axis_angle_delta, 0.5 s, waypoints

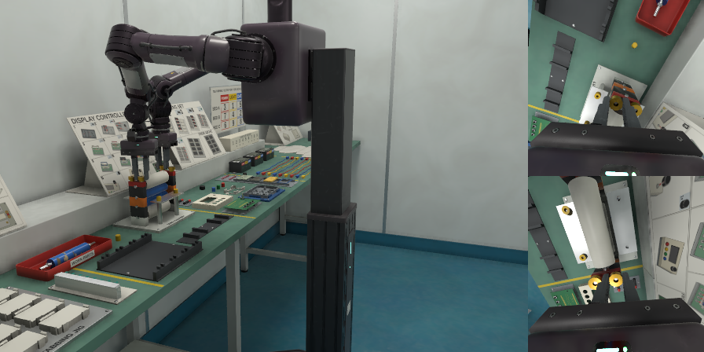R 554 -110 181, 0 0 -100, 99 -13 0, 22. L 517 68 181, 0 0 -100, 95 31 0, 22. Base. Camera -420 1302 525, 37 -90 -22, -93 -38 -1

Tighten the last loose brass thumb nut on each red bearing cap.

right position: 0.1 0.0 0.0; rotation: 0.00 0.00 -1.00 64.3; gripper: 1.2
left position: 0.0 0.1 0.0; rotation: 0.00 0.00 -1.00 64.4; gripper: 1.2
base: 0.0 0.0 0.0
